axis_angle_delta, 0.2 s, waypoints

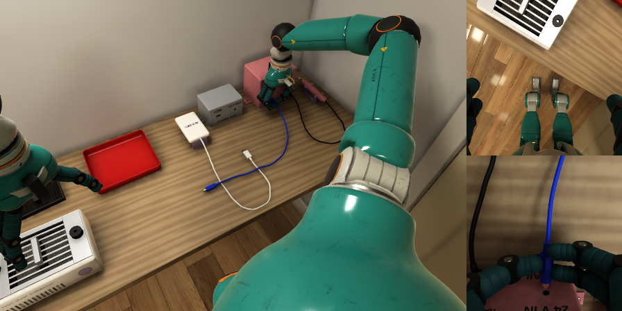R 392 -637 815, 1 0 -100, 43 90 0, 5, tips 0 -10 130, 12 11 130, -12 13 131. L 437 40 1060, 0 0 -100, 0 -100 0, 126, tips 0 75 145, 12 -74 147, -12 -74 147. Base. Camera 78 97 1503, 35 -54 -77, -84 -54 0

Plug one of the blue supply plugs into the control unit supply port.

right position: -0.1 -0.1 -0.2; rotation: -0.43 -0.32 -0.84 0.6; gripper: 0.0; thumb: 0.0 1.7 -1.3; index: 0.0 -1.2 -0.8; middle: 0.0 -1.6 -0.9
left position: 0.0 -0.1 0.0; rotation: 0.62 0.77 0.14 0.2
base: 0.0 0.0 0.0
